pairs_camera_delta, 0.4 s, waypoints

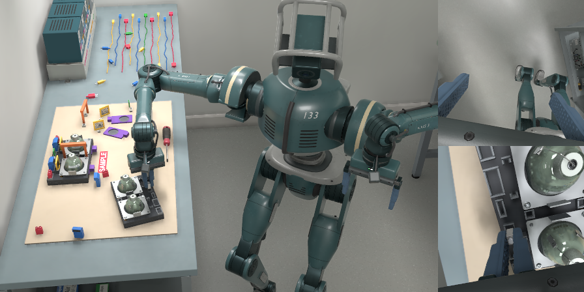R -232 121 1926, 0 79 62, -94 21 -26, 8. L 379 127 1485, 1 79 61, -88 -29 38, 110. Base. Camera 1339, -1 -79 -61

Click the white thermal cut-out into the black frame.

R: position x=+0 y=+3 z=+1 rotation rx=+0.0 ry=+0.1 rz=+0.0 grip=-8 | L: position x=+0 y=+0 z=+0 | base forward=+0 left=+0 turn_left=+0.0
